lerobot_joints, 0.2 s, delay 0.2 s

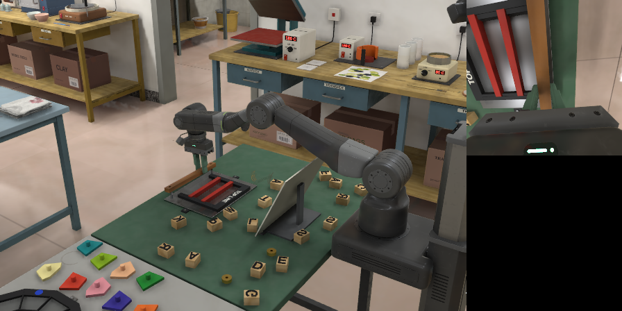R joints -2 81 17 1 87 -87, 808 -33 52, -10 2 -100, 100 -2 -10, 23. Torso joints 533. Base. Camera -433 1418 1024, 54 -72 -43, -81 -59 -2
{"j1.pos": -2.1, "j2.pos": 81.0, "j3.pos": 17.4, "j4.pos": 1.2, "j5.pos": 87.0, "j6.pos": -87.0, "grip.pos": 21, "t1.pos": 533.2, "forward.pos": 0.0, "left.pos": 0.0, "turn_left.pos": 0.0}

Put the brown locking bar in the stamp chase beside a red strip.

{"j1.pos": -2.2, "j2.pos": 80.0, "j3.pos": 20.3, "j4.pos": 0.9, "j5.pos": 84.2, "j6.pos": -88.0, "grip.pos": 11, "t1.pos": 533.2, "forward.pos": -0.1, "left.pos": 0.1, "turn_left.pos": 0.0}
